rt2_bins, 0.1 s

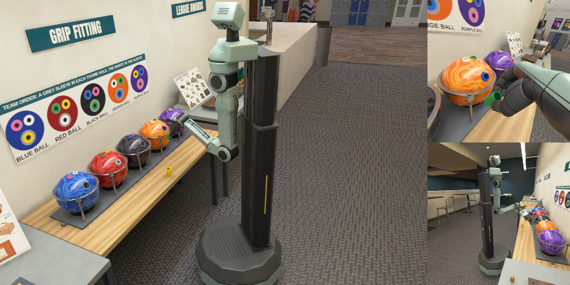R 308 -440 183, 36 -34 -87, -40 -90 19, 22, tips 19 36 149, 31 76 149, 8 77 150, -13 51 68. Base. Camera 552 1426 1100, -24 -85 -48, -96 29 -4

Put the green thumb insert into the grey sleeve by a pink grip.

0 142 140 133 124 123 127 240 128 128 128 128 128 128 128 128 128 128 128 128 128 128 128
